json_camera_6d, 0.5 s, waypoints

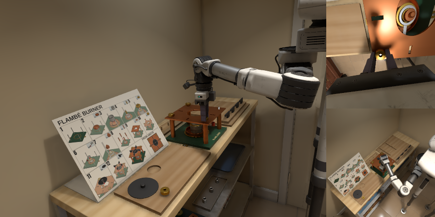R 179 36 934, 9 94 31, 43 -32 84, 28. Base. Camera 482, -10 -95 -31
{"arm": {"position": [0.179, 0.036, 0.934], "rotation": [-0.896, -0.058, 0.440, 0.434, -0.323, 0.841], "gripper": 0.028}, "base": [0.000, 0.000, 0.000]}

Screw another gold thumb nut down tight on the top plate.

{"arm": {"position": [0.179, 0.039, 0.933], "rotation": [-0.699, -0.162, 0.696, 0.708, -0.287, 0.645], "gripper": 0.043}, "base": [-0.001, 0.000, 0.000]}
